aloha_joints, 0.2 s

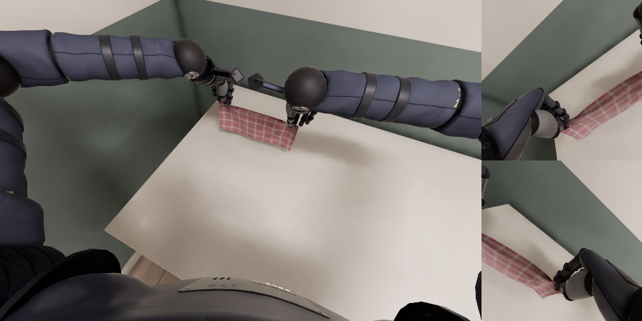R joints 91 29 -93 111 -131 94 -81, 547 -80 156, 7 -2 -100, 96 -28 7, 0, tips 15 37 125, 22 48 125, 6 48 125, -13 47 122, -27 49 109. L joints 102 41 -108 103 61 -51 60, 607 125 156, 7 -2 -100, -96 28 -7, 0, tips 14 -39 125, 22 -52 126, 2 -51 125, -13 -47 122, -27 -49 110. Torso joints 656. Base. Head 8 56. Camera 121 10 555, 55 8 -83, 14 -99 0
[1.784, 0.709, -1.892, 1.793, 1.071, -0.894, 1.042, 0.00, 0.014, -0.039, 0.125, 0.022, -0.052, 0.126, 0.002, -0.051, 0.125, -0.013, -0.047, 0.122, -0.027, -0.049, 0.110, 1.583, 0.498, -1.625, 1.940, -2.287, 1.638, -1.420, 0.00, 0.015, 0.037, 0.125, 0.022, 0.048, 0.125, 0.006, 0.048, 0.125, -0.013, 0.047, 0.122, -0.027, 0.049, 0.109, 0.656, 0.000, 0.000, 0.000, 0.141, 0.976]

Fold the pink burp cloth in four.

[1.786, 0.675, -1.881, 1.772, 1.037, -0.944, 1.120, 0.00, 0.019, -0.075, 0.107, 0.018, -0.030, 0.116, 0.005, -0.041, 0.120, -0.013, -0.047, 0.122, -0.027, -0.049, 0.110, 1.596, 0.530, -1.625, 1.893, -2.299, 1.543, -1.530, 0.00, 0.020, 0.073, 0.106, 0.018, 0.030, 0.116, 0.005, 0.038, 0.120, -0.013, 0.047, 0.122, -0.027, 0.049, 0.109, 0.656, 0.000, 0.000, 0.000, 0.141, 0.976]
